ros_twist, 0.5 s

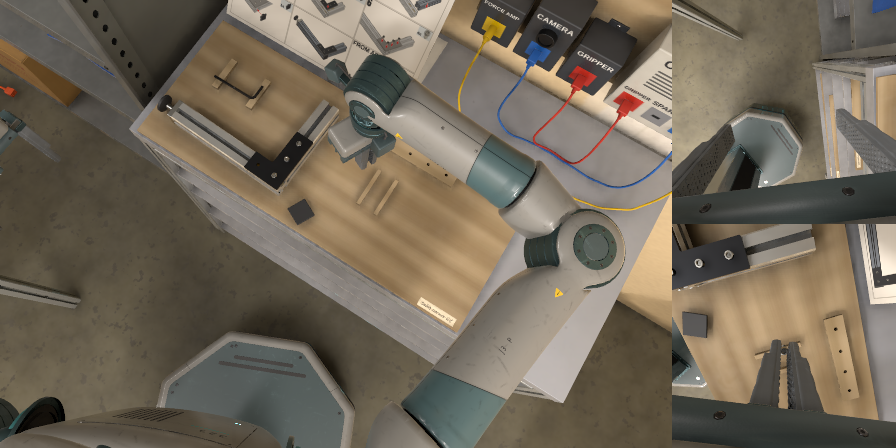R 592 -192 943, 0 -1 -100, 65 -76 0, 9. L 422 331 1040, 0 0 -100, 91 -42 0, 128. Base. Camera 240 -182 1867, 24 2 -97, 15 -99 1

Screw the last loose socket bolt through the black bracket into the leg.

right_twist: {linear: {x: -0.032, y: 0.244, z: 0.001}, angular: {x: 0.00, y: 0.00, z: 0.62}}
right_gripper: {position: 0.000}
left_twist: {linear: {x: 0.000, y: 0.001, z: 0.000}, angular: {x: 0.00, y: 0.00, z: 0.00}}
left_gripper: {position: 0.128}
cmd_vel: {linear: {x: 0.000, y: 0.000}, angular: {z: 0.000}}
